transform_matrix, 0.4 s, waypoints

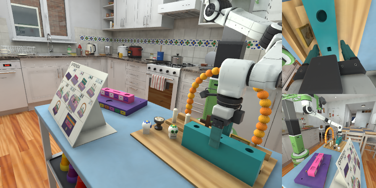R 788 259 91, -1 0 -100, 100 -8 -1, 74. Base. Camera 1300 370 375, -69 -65 -30, -70 71 6
matrix: 0.079 0.997 -0.007 0.788 0.997 -0.079 0.003 0.259 0.002 -0.007 -1.000 0.091; gripper: 0.074
base: 0.000 0.000 0.000

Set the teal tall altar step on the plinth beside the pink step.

matrix: 0.079 0.997 -0.006 0.787 0.997 -0.079 0.003 0.259 0.002 -0.007 -1.000 0.087; gripper: 0.034
